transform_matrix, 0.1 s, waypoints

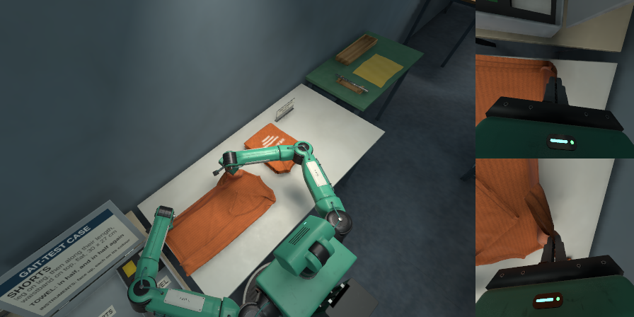R 711 -170 972, 32 -10 -94, 94 14 31, 4. L 716 301 897, 24 21 -95, 97 -9 22, 2. Base. Camera 49 278 2240, 44 -35 -82, -67 -74 -4
right matrix: -0.103 0.942 0.320 0.711 0.985 0.142 -0.100 -0.170 -0.140 0.305 -0.942 0.972; gripper: 0.004
left matrix: 0.041 0.971 0.236 0.716 0.972 -0.093 0.213 0.301 0.229 0.220 -0.948 0.897; gripper: 0.002
base: 0.000 0.000 0.000

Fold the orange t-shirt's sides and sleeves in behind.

right matrix: -0.103 0.942 0.318 0.709 0.985 0.142 -0.100 -0.170 -0.139 0.303 -0.943 0.972; gripper: 0.003
left matrix: 0.046 0.973 0.225 0.716 0.971 -0.097 0.218 0.301 0.234 0.209 -0.949 0.896; gripper: 0.000
base: 0.001 0.000 0.000
